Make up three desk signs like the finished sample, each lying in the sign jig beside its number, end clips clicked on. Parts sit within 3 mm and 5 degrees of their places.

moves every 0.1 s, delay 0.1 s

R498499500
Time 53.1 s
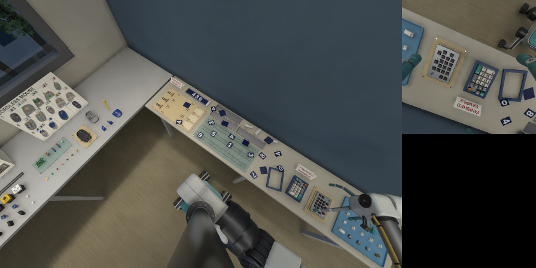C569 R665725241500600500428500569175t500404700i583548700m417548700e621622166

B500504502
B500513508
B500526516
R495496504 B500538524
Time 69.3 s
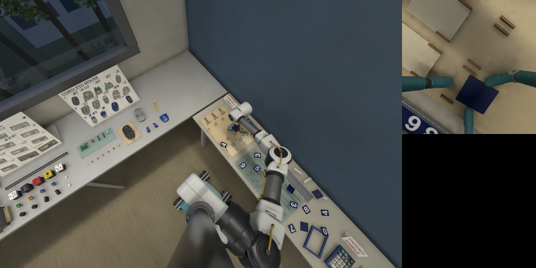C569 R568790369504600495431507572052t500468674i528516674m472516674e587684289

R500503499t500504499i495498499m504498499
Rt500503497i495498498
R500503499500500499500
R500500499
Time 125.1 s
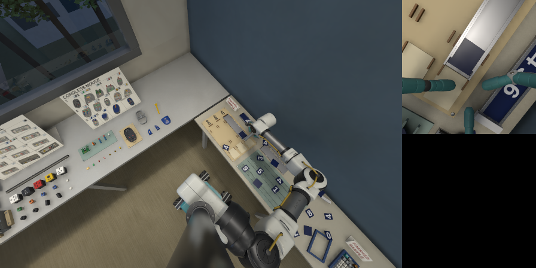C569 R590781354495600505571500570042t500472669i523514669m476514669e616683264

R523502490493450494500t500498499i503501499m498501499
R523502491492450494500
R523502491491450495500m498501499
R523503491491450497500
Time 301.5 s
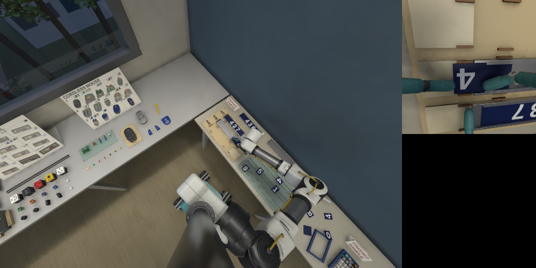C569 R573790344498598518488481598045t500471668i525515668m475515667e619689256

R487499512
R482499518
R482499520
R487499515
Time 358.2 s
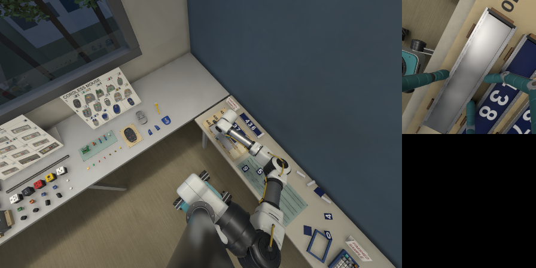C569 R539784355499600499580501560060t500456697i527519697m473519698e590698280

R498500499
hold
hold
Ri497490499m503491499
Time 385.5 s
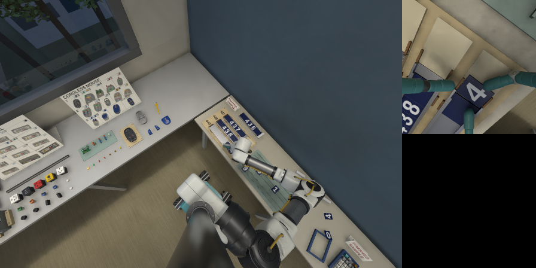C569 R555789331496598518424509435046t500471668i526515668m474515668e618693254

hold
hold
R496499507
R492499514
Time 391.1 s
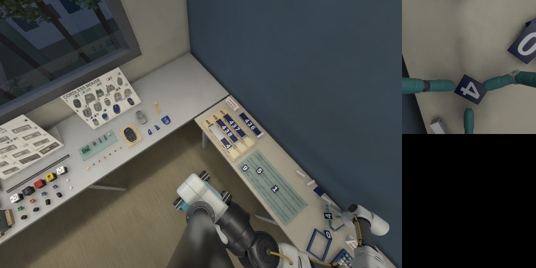C569 R702789221500600501400500505046t500471668i526515668m474515668e632669180

hold
hold
R496504501500501500500
R495510501e503505511
R495513501
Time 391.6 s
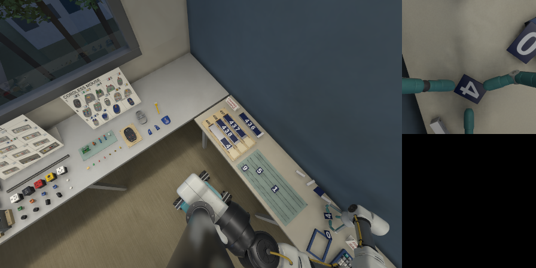C569 R701789222500600501400500505046t500471668i526515668m474515668e632669180

R497511501
R498507500500500500500
R497504500
R498501500
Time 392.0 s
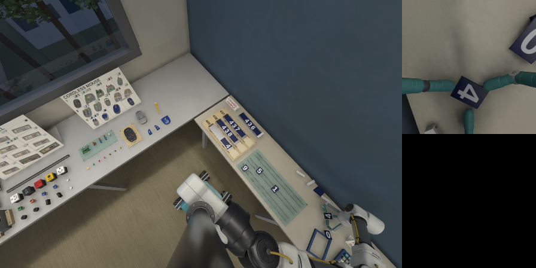C569 R701794222500600501400500506046t500471668i526515668m474515668e632670182

hold
Rt500502500i498499500m502499499
Rt500505500i496497500m506496499
Ri496497500m505497500
Rt500504500i496498500m504498500
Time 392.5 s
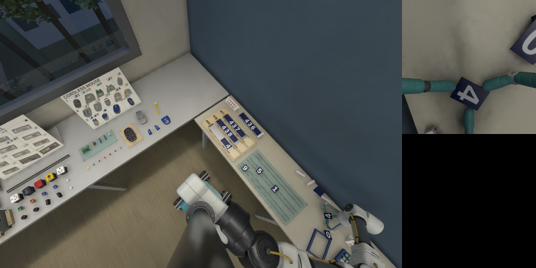C569 R701794222500600501400500506041t500473667i524514667m477513667e632670183

Rt500501500i498499499m502500499
Rt500503498i494498497m505498497
Ri494497497
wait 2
R498498500
R498497500
R498493500
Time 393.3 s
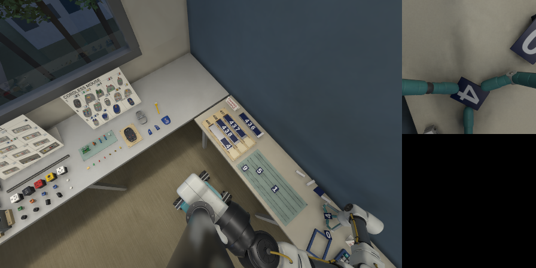C569 R701794222500600501400500506037t500477665i523512667m477512667e632670183

R498489500
R498483500
R498480500i494498498
R498483499
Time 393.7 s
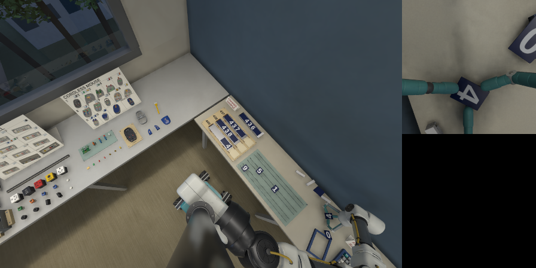C569 R701792222500600501400500506037t500477666i523512667m477512667e632669182

hold
R498495500
hold
hold
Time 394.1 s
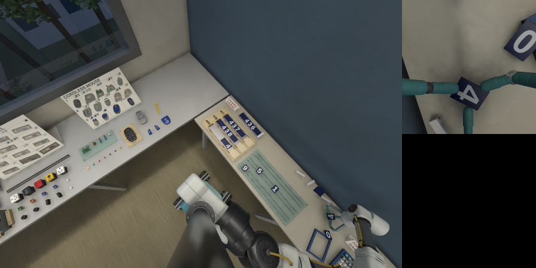C569 R701788222500600501400500505037t500477666i523512667m477512667e632668180

R485493510500504500500
R470489520500508500500
R452485533500514500500
R440486540500519500500
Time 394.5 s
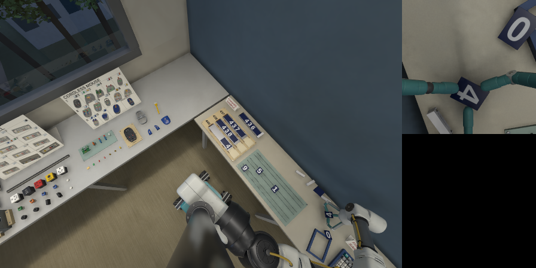C569 R696787225500600500401500511037t500477666i523512667m477512667e631667178

R434487546500524500500e497493490
R431489549500528501500e500495498
R430490549500531501500
R430492549500534501500i495499498
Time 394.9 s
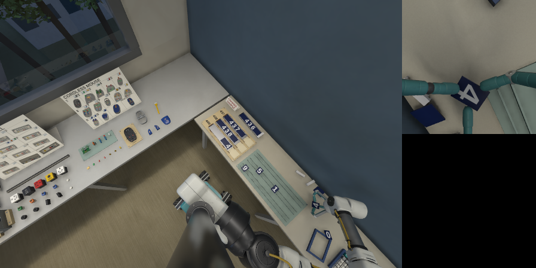C569 R676783240501600500407500536036t500478665i523511667m477511667e630664173

R430493549500536501500
R430494549500538501500
R430495549500539501500
R430496549500540500500e508509527
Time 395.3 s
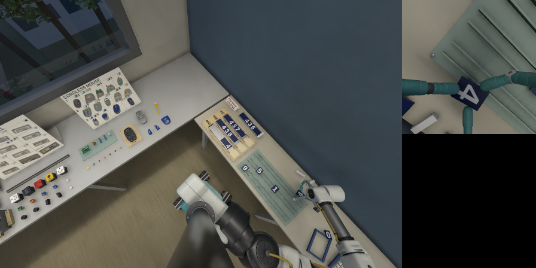C569 R654781256500600500428500569036t500478665i523511667m477511667e631665176

R430497549500541500500
R430498549500542500500
R430499549500542501500
R429500549500542501500
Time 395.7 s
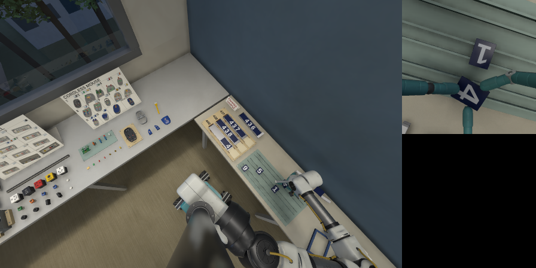C569 R632781271501600499466501594036t500478665i523511667m477511667e634669187

R430500549500542500500e502525550
R430501549500542500500e499526555
R430502549500541500500e496527557
R430503549500539500500e491530559
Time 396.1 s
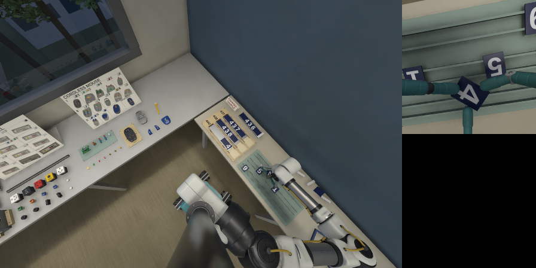C569 R610781287500600499511501599036t500478665i523511667m477511667e635677203

R430504549500538500500e486532560
R430505548500536500500e481533561
R431506549500534500500e476533561
R431507548500531500500e471533561
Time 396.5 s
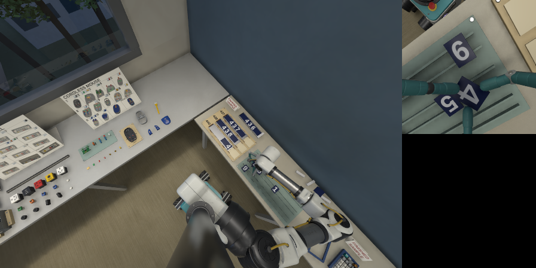C569 R588783302500600498551502586036t500478665i523511667m477511667e631687223

R431509548500529500500e466532560
R432510547500525500500e462530557
R442512540500520500500e463526548
R454511532501514499500e469520536
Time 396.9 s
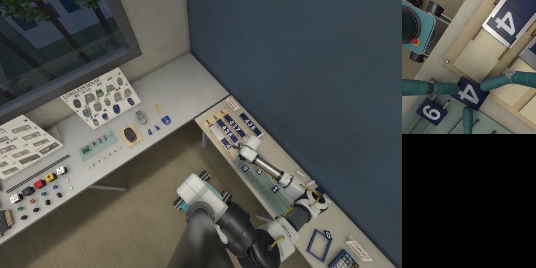C569 R564787319499600498577502564036t500478665i523511667m477511667e618700247

R472508519501509500500
R485504509501504500500
hold
hold
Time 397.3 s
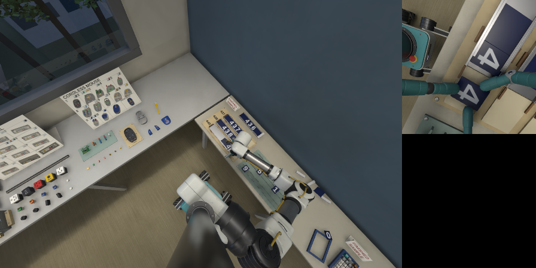C569 R558789323499600498581502558036t500478665i523511667m477511667e613703252

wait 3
R500499500
R500500500
hold
hold
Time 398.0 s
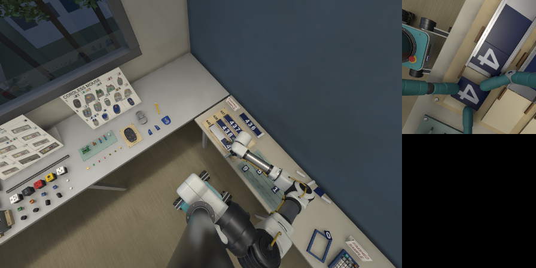C569 R558789323499600498581502559036t500478665i523511667m477511667e613703252

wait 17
R499499500499500501500
R499500500493500507500
R499501500488500513500
R499502500489501513500
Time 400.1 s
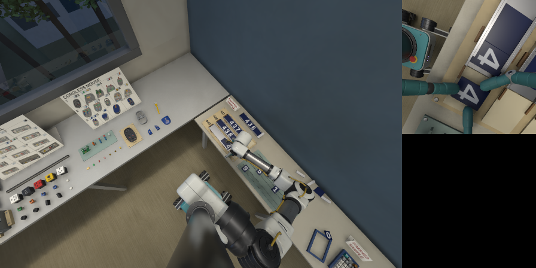C569 R558789323497600497581504559036t500478665i523511667m477511667e613703253

R498503500
R499502500
R500501501500500500500
R500501501502500496500
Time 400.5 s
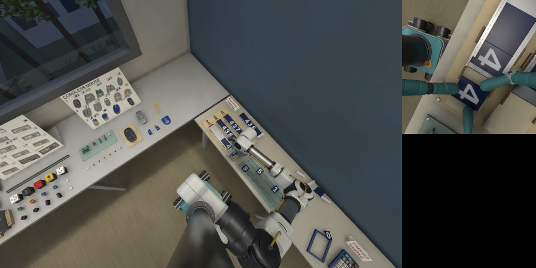C569 R557790322486598487580519557036t500478665i523511667m477511667e612703254

R499501500505500493500
R498501500505500493500t500498501i497501499m504500499
Rt500495502i500503500m500502500
Rt500493502i502504500m497503500
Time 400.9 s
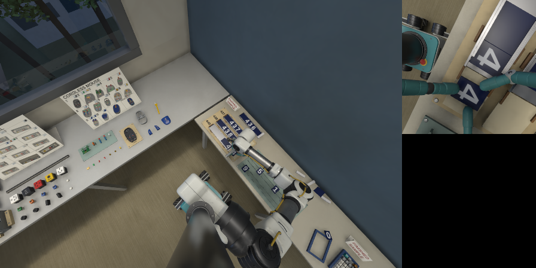C569 R558791323491599491581512557036t500478666i523511667m477511667e612703253

Ri502503500m497503500
Ri503502500
Ri502502501
R499498500
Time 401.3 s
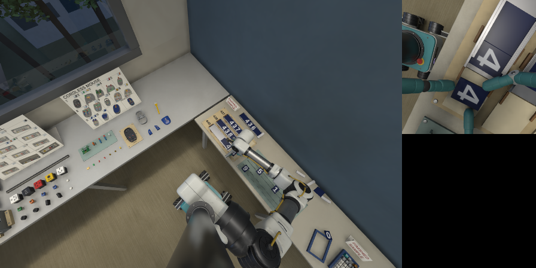C569 R558791323493599492581510558045t500471667i525514667m474514667e612704253

R499496499
R497495496504500502500
R493495493508500505500
R490497489512501508500i500499500
R488498490513501509500
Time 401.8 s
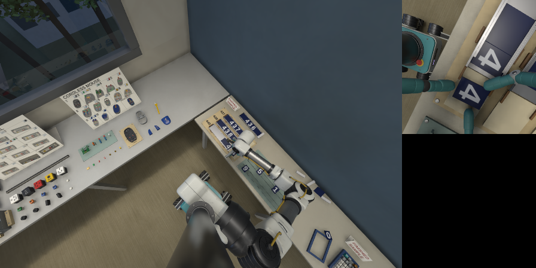C569 R557790322491600495581510558046t500471667i526515668m474514667e614704250

R486499498510501507500e507506477
R484499508
R484499515
R485500517
